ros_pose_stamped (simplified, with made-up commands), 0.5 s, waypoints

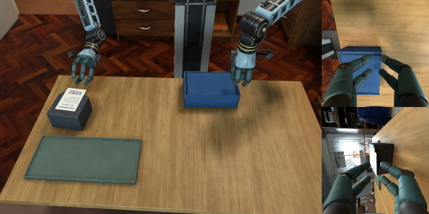R 497 -483 89, 96 -15 -25, -24 4 -97, 20, tips 18 -18 131, 19 18 131, -19 18 131, -19 -18 131. L 547 119 128, 0 -2 -100, 100 -1 0, 16, tips 18 16 131, 19 -16 131, -19 -16 131, -19 16 131. Base. Camera 1323 -124 802, -69 -4 -73, -3 100 -2
right_pose: {position: {x: 0.4973, y: -0.4826, z: 0.0890}, orientation: {x: -0.511, y: 0.601, z: -0.466, w: 0.399}}
right_gripper: {position: 0.0204}
right_thumb: {thumb_x: 0.0183, thumb_y: -0.0182, thumb_z: 0.1313}
right_index: {index_x: 0.0186, index_y: 0.0184, index_z: 0.1314}
right_middle: {middle_x: -0.0186, middle_y: 0.0177, middle_z: 0.1314}
right_ring: {ring_x: -0.0186, ring_y: -0.0183, ring_z: 0.1312}
left_pose: {position: {x: 0.5473, y: 0.1190, z: 0.1280}, orientation: {x: 0.710, y: 0.704, z: -0.008, w: 0.009}}
left_gripper: {position: 0.0163}
left_thumb: {thumb_x: 0.0184, thumb_y: 0.0164, thumb_z: 0.1315}
left_index: {index_x: 0.0186, index_y: -0.0161, index_z: 0.1310}
left_middle: {middle_x: -0.0186, middle_y: -0.0157, middle_z: 0.1312}
left_ring: {ring_x: -0.0186, ring_y: 0.0161, ring_z: 0.1310}
base: {forward: 0.0000, left: 0.0000, turn_left: 0.000}

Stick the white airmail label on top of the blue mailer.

right_pose: {position: {x: 0.4973, y: -0.4823, z: 0.0891}, orientation: {x: -0.511, y: 0.601, z: -0.466, w: 0.400}}
right_gripper: {position: 0.0206}
right_index: {index_x: 0.0186, index_y: 0.0190, index_z: 0.1313}
right_middle: {middle_x: -0.0186, middle_y: 0.0176, middle_z: 0.1314}
right_ring: {ring_x: -0.0186, ring_y: -0.0186, ring_z: 0.1313}
left_pose: {position: {x: 0.5474, y: 0.1181, z: 0.1275}, orientation: {x: 0.716, y: 0.698, z: 0.001, w: -0.001}}
left_gripper: {position: 0.0110}
left_thumb: {thumb_x: 0.0184, thumb_y: 0.0134, thumb_z: 0.1310}
left_index: {index_x: 0.0186, index_y: -0.0140, index_z: 0.1316}
left_middle: {middle_x: -0.0186, middle_y: -0.0144, middle_z: 0.1307}
left_ring: {ring_x: -0.0186, ring_y: 0.0140, ring_z: 0.1316}
base: {forward: 0.0001, left: 0.0000, turn_left: 0.000}
